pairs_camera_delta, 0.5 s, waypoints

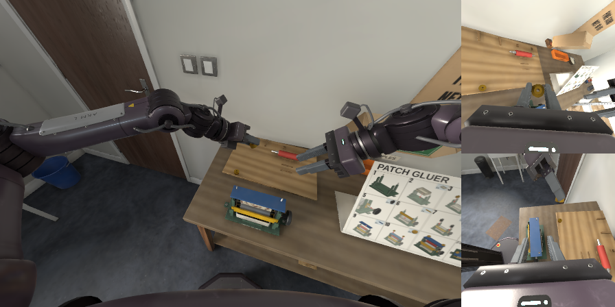R 191 27 412, -64 35 68, 31 -70 64, 38. L 72 -39 515, 75 20 62, 63 2 -77, 26. Base. Camera 1452, 0 -69 -73

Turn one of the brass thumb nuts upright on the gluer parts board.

R: position x=-86 y=-72 z=-49 rotation rx=+7.6 ry=-17.4 rz=+17.2 | L: position x=-107 y=-18 z=-106 rotation rx=-23.1 ry=+4.1 rz=-25.3 grip=-26 | base forward=+0 left=+0 turn_left=+0.0
